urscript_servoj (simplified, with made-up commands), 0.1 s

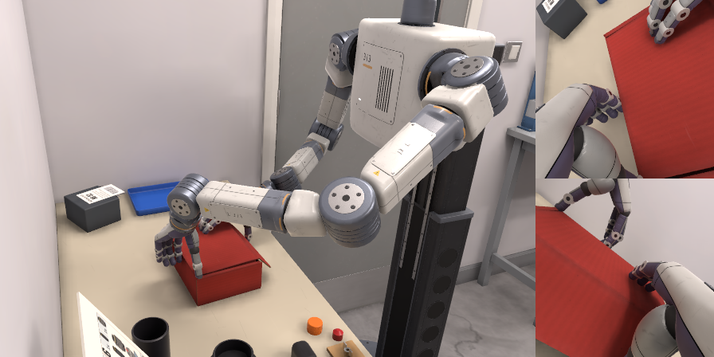R joints -11 32 -39 113 -44 -38 70, 442 -137 50, 50 7 -86, 85 13 50, 96, tips 17 -22 117, 21 115 119, 3 116 120, -12 114 118, -28 107 100. L joints 55 14 -70 65 71 -62 -29, 573 -4 76, -10 16 -98, -29 94 18, 88, tips 14 6 124, 21 -97 125, 4 -97 125, -12 -98 122, -28 -98 106. Torso joints 791. Base. Camera 754 904 710, -34 -84 -41, -93 36 4
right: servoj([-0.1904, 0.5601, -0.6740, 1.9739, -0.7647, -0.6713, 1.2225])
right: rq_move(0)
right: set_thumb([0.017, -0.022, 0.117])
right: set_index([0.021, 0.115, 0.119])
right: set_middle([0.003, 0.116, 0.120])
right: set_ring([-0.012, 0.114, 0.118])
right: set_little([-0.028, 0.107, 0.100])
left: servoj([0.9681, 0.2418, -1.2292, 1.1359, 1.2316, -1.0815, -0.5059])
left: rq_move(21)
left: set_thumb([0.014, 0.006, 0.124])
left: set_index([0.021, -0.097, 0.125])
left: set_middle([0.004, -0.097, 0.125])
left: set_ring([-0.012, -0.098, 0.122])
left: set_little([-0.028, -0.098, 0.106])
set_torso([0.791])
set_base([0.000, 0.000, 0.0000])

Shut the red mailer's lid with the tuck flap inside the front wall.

right: servoj([-0.1458, 0.5592, -0.6799, 1.9705, -0.7143, -0.6823, 1.1930])
right: set_thumb([0.015, -0.018, 0.119])
right: set_index([0.021, 0.110, 0.120])
right: set_middle([0.004, 0.113, 0.121])
right: set_ring([-0.012, 0.110, 0.120])
right: set_little([-0.028, 0.106, 0.100])
left: servoj([0.9518, 0.2482, -1.2228, 1.1316, 1.2433, -1.0623, -0.5259])
left: rq_move(61)
left: set_thumb([0.019, -0.003, 0.126])
left: set_index([0.022, -0.098, 0.125])
left: set_ring([-0.012, -0.097, 0.121])
left: set_little([-0.028, -0.099, 0.106])
set_base([0.000, 0.000, 0.0001])
